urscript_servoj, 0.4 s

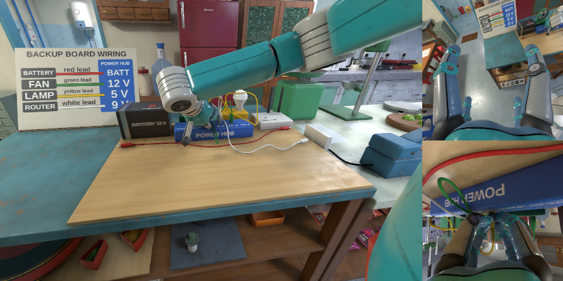R joints 56 52 -73 96 24 -101 77, 529 -413 68, 39 -71 -59, 80 -6 60, 5, tips 0 -6 122, 8 0 123, 0 13 121, -14 0 121. L joints 5 75 51 131 -74 81 -51, 341 368 429, 72 -48 -50, -29 -86 42, 126, tips 0 73 123, 73 0 123, 0 -73 123, -73 0 123. Torso joints 469. Base. Head -44 28. Camera 142 -63 271, 64 -61 -47, -69 -72 0
servoj([0.9747, 0.9158, -1.2657, 1.6813, 0.4177, -1.7714, 1.3451]) # right
rq_move(244) # right
set_thumb([0.000, -0.006, 0.122]) # right
set_index([0.008, 0.000, 0.123]) # right
set_middle([0.000, 0.013, 0.121]) # right
set_ring([-0.014, 0.000, 0.121]) # right
servoj([0.0831, 1.3010, 0.8861, 2.2948, -1.2949, 1.4137, -0.8818]) # left
rq_move(0) # left
set_thumb([0.000, 0.073, 0.123]) # left
set_index([0.073, 0.000, 0.123]) # left
set_middle([0.000, -0.073, 0.123]) # left
set_ring([-0.073, 0.000, 0.123]) # left
set_torso([0.469])
set_base([0.000, 0.000, 0.0000])
set_head([-0.7671, 0.4886])

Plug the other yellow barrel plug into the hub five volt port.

servoj([0.9767, 0.9159, -1.2644, 1.6818, 0.4170, -1.7740, 1.3441]) # right
rq_move(238) # right
set_thumb([0.000, -0.009, 0.122]) # right
set_index([0.010, 0.000, 0.123]) # right
set_middle([0.000, 0.015, 0.122]) # right
set_ring([-0.016, 0.000, 0.122]) # right
servoj([0.0823, 1.2998, 0.8864, 2.2955, -1.2953, 1.4140, -0.8822]) # left
set_base([0.000, 0.000, 0.0001])
set_head([-0.7645, 0.4881])
